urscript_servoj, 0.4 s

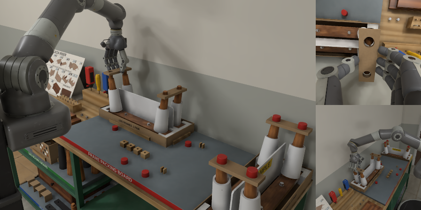R joints -38 53 -10 56 -15 85 -92, 656 397 1073, -1 1 -100, -11 99 1, 43, tips 0 -35 176, 30 32 178, 0 31 178, -30 31 178. Torso joints 857. Base. Camera -206 -923 1515, 60 70 -39, 75 -66 0
servoj([-0.6659, 0.9335, -0.1749, 0.9811, -0.2656, 1.4779, -1.6033])
rq_move(182)
set_thumb([0.000, -0.035, 0.176])
set_index([0.030, 0.032, 0.178])
set_middle([0.000, 0.031, 0.178])
set_ring([-0.030, 0.031, 0.178])
set_torso([0.857])
set_base([0.000, 0.000, 0.0000])

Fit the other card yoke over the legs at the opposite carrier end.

servoj([-0.6637, 0.9516, -0.1669, 0.9996, -0.2504, 1.4303, -1.5848])
rq_move(207)
set_thumb([0.000, -0.026, 0.174])
set_index([0.030, 0.027, 0.177])
set_middle([0.000, 0.026, 0.177])
set_ring([-0.030, 0.026, 0.177])
set_base([0.000, 0.000, -0.0001])
